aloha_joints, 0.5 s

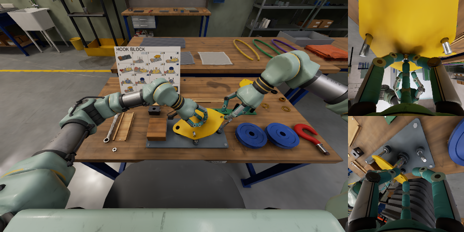R joints 80 62 -70 113 -106 100 -9, 441 -238 977, 1 41 -91, -87 -45 -21, 31, tips 0 -23 147, 21 12 147, -20 12 146. L joints 70 19 -74 110 -122 69 96, 436 -128 942, 2 -72 -70, 88 35 -33, 14, tips 0 15 147, 13 -7 147, -13 -7 146. Torso joints 336. Base. Head 0 50. Camera 103 -1 1366, 64 0 -77, 0 -100 0
[1.224, 0.338, -1.293, 1.912, -2.130, 1.196, 1.667, 0.10, 0.000, 0.015, 0.147, 0.013, -0.007, 0.147, -0.013, -0.007, 0.146, 1.394, 1.074, -1.216, 1.968, -1.852, 1.742, -0.161, 0.22, 0.000, -0.023, 0.147, 0.021, 0.012, 0.147, -0.020, 0.012, 0.146, 0.336, 0.000, 0.000, 0.000, 0.002, 0.871]

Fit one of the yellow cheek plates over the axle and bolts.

[1.224, 0.336, -1.293, 1.910, -2.130, 1.195, 1.667, 0.09, 0.000, 0.015, 0.147, 0.011, -0.007, 0.146, -0.012, -0.007, 0.147, 1.329, 1.130, -1.222, 1.769, -1.712, 1.762, -0.436, 0.14, 0.000, -0.020, 0.146, 0.017, 0.010, 0.146, -0.018, 0.010, 0.146, 0.336, 0.000, 0.000, 0.000, 0.001, 0.871]
